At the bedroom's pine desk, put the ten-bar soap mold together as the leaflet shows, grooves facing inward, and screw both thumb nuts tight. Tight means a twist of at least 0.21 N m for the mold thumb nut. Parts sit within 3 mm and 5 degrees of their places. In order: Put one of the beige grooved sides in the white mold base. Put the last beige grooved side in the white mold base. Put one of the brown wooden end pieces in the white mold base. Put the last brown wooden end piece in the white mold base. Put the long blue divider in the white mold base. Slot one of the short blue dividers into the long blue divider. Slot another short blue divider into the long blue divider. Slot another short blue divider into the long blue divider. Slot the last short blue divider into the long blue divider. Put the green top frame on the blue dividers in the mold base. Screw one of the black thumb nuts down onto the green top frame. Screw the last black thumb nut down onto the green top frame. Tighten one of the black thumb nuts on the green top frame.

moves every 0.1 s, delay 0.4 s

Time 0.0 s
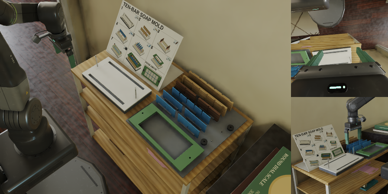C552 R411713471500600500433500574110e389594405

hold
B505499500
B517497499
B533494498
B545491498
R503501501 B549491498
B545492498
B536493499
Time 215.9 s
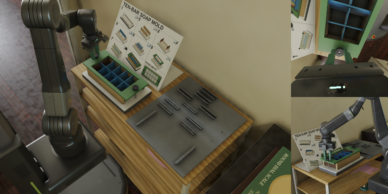C552 R433750516500600500436500423028e414635444

R501500498500554500500
R501500498500554500500
R501500498500554500500
R501500498500554500500
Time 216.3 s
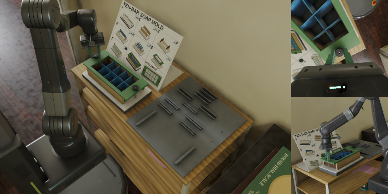C552 R433750516500600500400500493028e414635444

R501500498500554500500
R501500498500554500500
R501500498500555500500
R501500498500543500500
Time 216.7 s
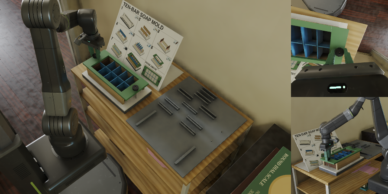C552 R433750516500600500426500568028e414636444

R501500498500522500500
hold
hold
R501500498500502500514
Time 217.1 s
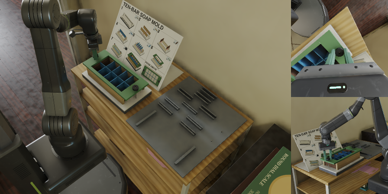C552 R433750516500600500495500600028e414636444

R501500498500502500512
hold
hold
hold
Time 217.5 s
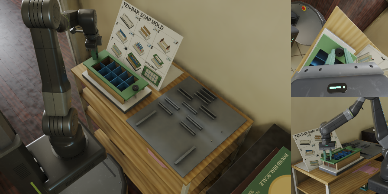C552 R433750516500600500506500600028e414636444

hold
hold
hold
R500499499500482500500
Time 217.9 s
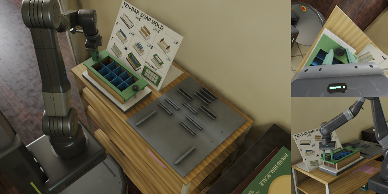C552 R433750515500600500507500600040e414636444

R500499499500464500500
R500499499500458500500
R500500499500458500500
R500500499500458500500
R500499500500457500500
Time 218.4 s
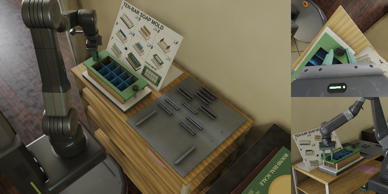C552 R433750515500600499480500598040e414635444

R500499500500457500500
R500498499500461500500
R501491498500476500500
R502483497501491500500
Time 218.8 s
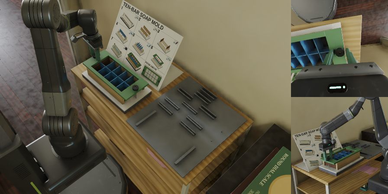C552 R433750515500600499425500566040e414636444

R507482493502495498500
R513485488503494497500
R520490482504490496500
R525493477506487494500
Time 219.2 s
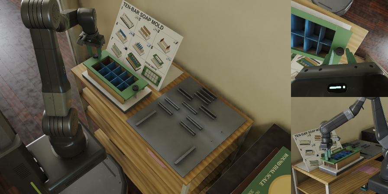C552 R433747515500600500406500533040e414635442

R527495475506486493500
R528496474506485494500
R529497473505485494500
R529498471504484494500
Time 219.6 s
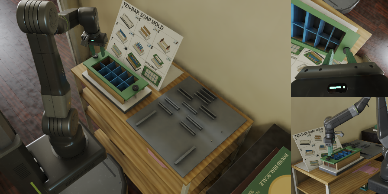C552 R441742508506600507402505519040e414632431

R530498470503483496500
R531498469501483497505
R531499468498483498500
R529499468496483499500
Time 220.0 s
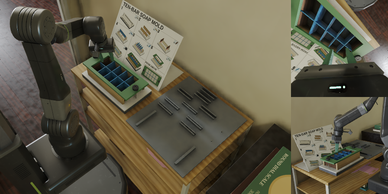C552 R454741496512598517401513496040e415630418

R528499469493484501500
R527499470492484502500
R526500471491484502500
R525502471491485502500
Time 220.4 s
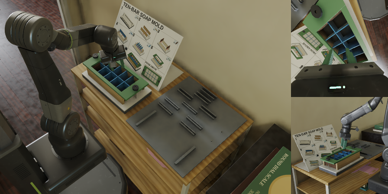C552 R467740482509598519406515470040e414629412

R523504474491487502500
R520506478492489501500
R514509485495492501500
R508512490497495501500
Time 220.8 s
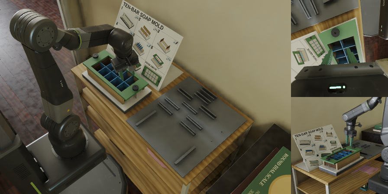C552 R479740469502600509415507447045e418630415

R504508495498498500500
hold
R499500500
hold
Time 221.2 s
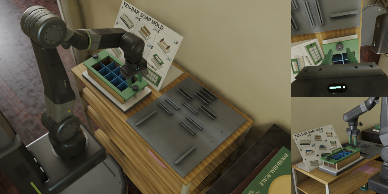C552 R485743462500600502422501437045e423630419

hold
hold
hold
R500500501
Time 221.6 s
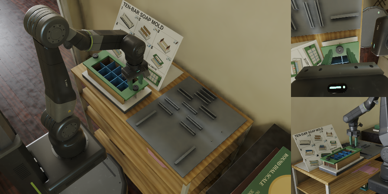C552 R486745462500600500423500436045e424631420

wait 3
R499505500
R498511500500499500500
R498512500
R499509499
hold
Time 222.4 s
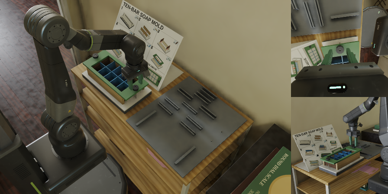C552 R486745462500600500423500436045e425631421

R500501500
R500500500500500500460
R499500500500500500460
R499499500500500500460
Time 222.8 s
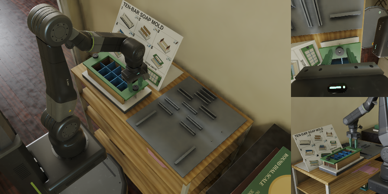C552 R485750462500600500424500435045e427631423

hold
R500499500500500499465
hold
R500500499500504500500
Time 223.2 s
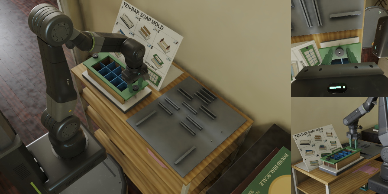C552 R485750462500600500424500435044e427631423

R500500499500522500500
R500500499500541500500
R500500499500550500500
R500500499500552500500
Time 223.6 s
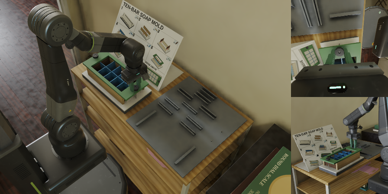C552 R485750462500600500423500436028e427631423

R500500499500552500500
R500500499500552500500
R499500499500552500500
R499500499500552500500
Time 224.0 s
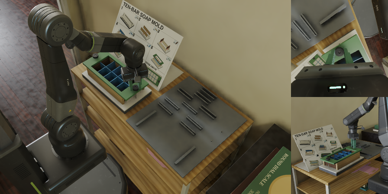C552 R485750462500600500400500492028e427631423

R499500499500552500500
R499500500500553500500
R499500500500553500500
R499500500500552500500
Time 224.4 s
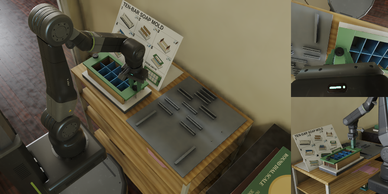C552 R485750462500600500424500565028e427631423

R499500500500552500500
R499500500500552500500
R499500500500552500500
R499500500500553500500
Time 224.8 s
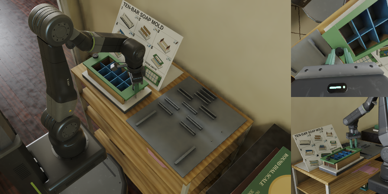C552 R485750462500600500494500600028e427631423

R499500501500553500500
R499500501500553500500
R499500501500553500500
R499500501501549500500
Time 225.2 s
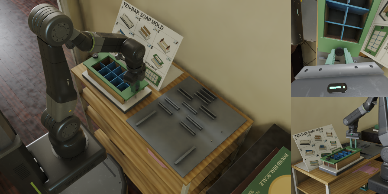C552 R485750462500600500566500575028e427631423

R500500501501531500500
R500500500500512500500
hold
R499500499500502500500
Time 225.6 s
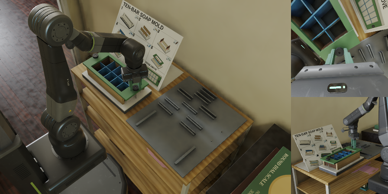C552 R485750462500600500600500507028e427631423

hold
hold
R499500500500501500515
R500500500500501500511
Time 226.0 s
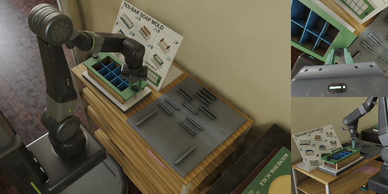C552 R485750462500600500599500489029e427631423

hold
hold
R499500499500500500500
hold
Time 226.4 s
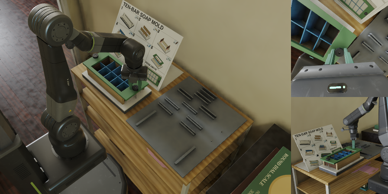C552 R485750462500600500599500488041e427631423

hold
R500499500
hold
R500498500
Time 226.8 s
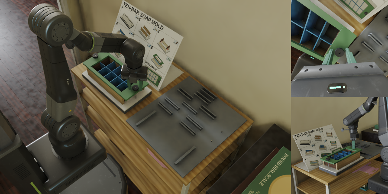C552 R485750462500600500599500487040e427631423

R500489500
R499478499
R496471497502500498500
R494468495504500495500
R491471492505500492500
R489477489507500490500
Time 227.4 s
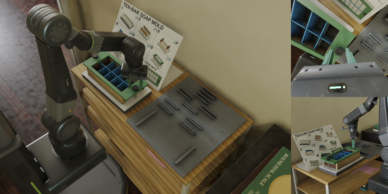C552 R485745462500600500599500487040e424631420

R488480489507500490500
R489482490507500491500
R492486492506500492500
R494490494504500494500
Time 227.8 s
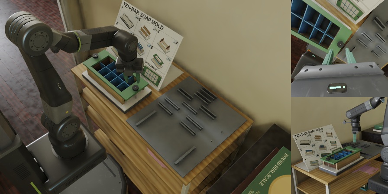C552 R482733459511599509599490487040e411629406

R497494497
hold
R500500501
hold
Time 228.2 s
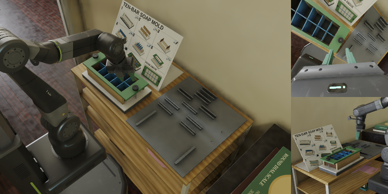C552 R478727455523596517597479485040e400631392

hold
hold
hold
hold
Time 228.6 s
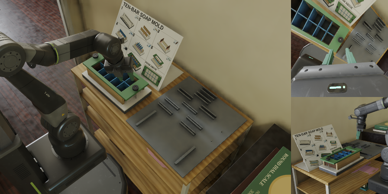C552 R477726455523596517597479486040e399631392

hold
hold
hold
hold
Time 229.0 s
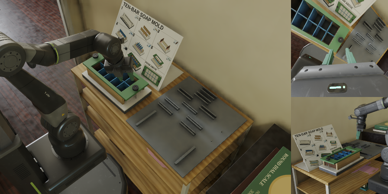C552 R477726455523596517597479486040e399631392

hold
hold
hold
hold
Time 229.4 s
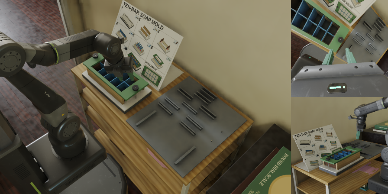C552 R477726455523596517597479485040e399631392

done
